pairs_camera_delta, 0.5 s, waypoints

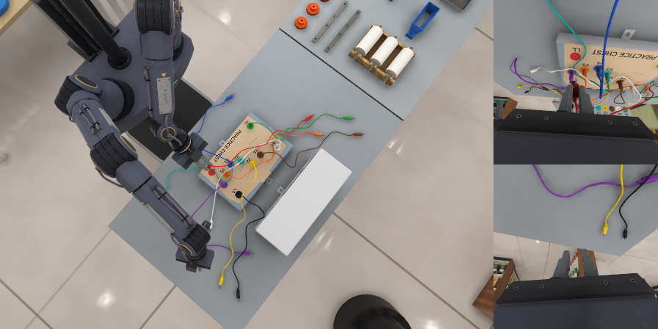R -171 339 1105, -11 58 80, 97 25 -5, 22. L -139 2 1143, 48 49 73, 63 -77 11, 11. Base. Camera 2131, -1 -15 -99

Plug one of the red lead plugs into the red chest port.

R: position x=-1 y=+3 z=+0 rotation rx=-0.1 ry=+0.0 rz=+0.1 | L: position x=-1 y=+17 z=+53 rotation rx=-1.8 ry=+1.6 rz=-0.2 grip=-11 | base forward=+0 left=+0 turn_left=+0.0
